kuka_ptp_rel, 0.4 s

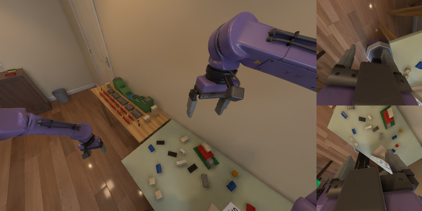R joints 153 50 65 110 -1 -127 101, 376 -196 519, 0 0 -100, 0 -100 0, 94. L joints 134 22 1 106 -25 -36 29, 474 324 141, 0 0 -100, 9 -100 0, 73. Torso joints 825. Base. Camera 134 -10 770, 75 -8 -65, -11 -99 0

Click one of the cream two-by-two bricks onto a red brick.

R: PTP_REL {A1 -1.52, A2 0.39, A3 0.48, A4 2.46, A5 -2.82, A6 3.15, A7 -0.26}
R: GRIP(54.0)
L: PTP_REL {A1 -0.01, A2 -0.05, A3 0.02, A4 -0.01, A5 0.03, A6 -0.03, A7 0.04}
